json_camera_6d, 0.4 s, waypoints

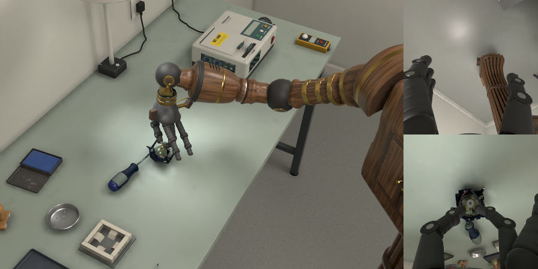R -120 23 1601, -10 83 55, 65 47 -59, 15, tips 0 -18 144, 23 102 129, 0 15 146, -23 102 129. L 286 431 840, -4 71 70, -28 -68 67, 126, tips 0 76 145, 23 -74 147, 0 -74 147, -23 -74 147. Camera 1214, 3 -71 -70
{"right": {"position": [-0.120, 0.023, 1.601], "rotation": [0.751, -0.300, 0.589, 0.653, 0.471, -0.593], "gripper": 0.015, "thumb": [0.000, -0.018, 0.144], "index": [0.023, 0.102, 0.129], "middle": [0.000, 0.015, 0.146], "ring": [-0.023, 0.102, 0.129]}, "left": {"position": [0.286, 0.431, 0.840], "rotation": [-0.958, 0.176, -0.225, -0.283, -0.683, 0.673], "gripper": 0.126, "thumb": [0.000, 0.076, 0.145], "index": [0.023, -0.074, 0.147], "middle": [0.000, -0.074, 0.147], "ring": [-0.023, -0.074, 0.147]}}

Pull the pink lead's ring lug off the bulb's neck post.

{"right": {"position": [-0.117, 0.023, 1.604], "rotation": [0.757, -0.296, 0.582, 0.646, 0.473, -0.600], "gripper": 0.013, "thumb": [0.000, -0.017, 0.145], "index": [0.023, 0.102, 0.129], "middle": [0.000, 0.010, 0.146], "ring": [-0.023, 0.102, 0.129]}, "left": {"position": [0.285, 0.430, 0.840], "rotation": [-0.958, 0.176, -0.225, -0.284, -0.683, 0.673], "gripper": 0.126, "thumb": [0.000, 0.076, 0.145], "index": [0.023, -0.074, 0.147], "middle": [0.000, -0.074, 0.147], "ring": [-0.023, -0.074, 0.147]}}
